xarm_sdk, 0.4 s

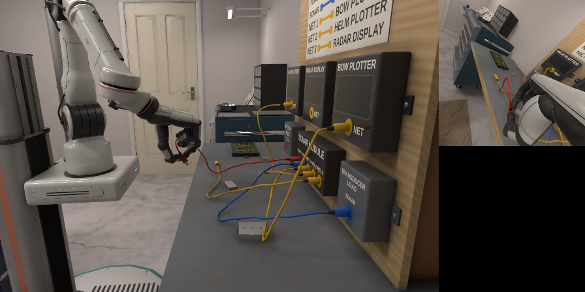R 384 -145 939, 19 11 -98, 74 64 21, 1, tips 25 50 154, 26 81 157, 9 64 89, -14 61 80, -31 59 72. Base. Camera 449 -959 1175, 5 97 -23, 100 -5 -1
arm.set_servo_cartesian([384.2, -145.3, 939.5, 167.6, 2.4, 130.1])
arm.set_gripper_position(9)
arm.move_thumb(24.5, 49.6, 154.5)
arm.move_index(26.2, 80.7, 156.9)
arm.move_middle(9.3, 63.8, 89.2)
arm.move_ring(-14.1, 60.6, 79.7)
arm.move_little(-31.3, 59.2, 72.3)
base.move(0.0, 0.0, 0.0)

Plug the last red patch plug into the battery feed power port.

arm.set_servo_cartesian([455.4, -110.3, 974.8, 167.2, 15.3, 138.5])
arm.set_gripper_position(3)
arm.move_thumb(27.3, 68.6, 144.5)
arm.move_index(29.6, 61.7, 145.8)
arm.move_middle(9.3, 63.0, 89.7)
arm.move_ring(-14.1, 60.1, 79.5)
arm.move_little(-30.2, 59.1, 72.7)
base.move(-0.1, 0.0, 0.0)
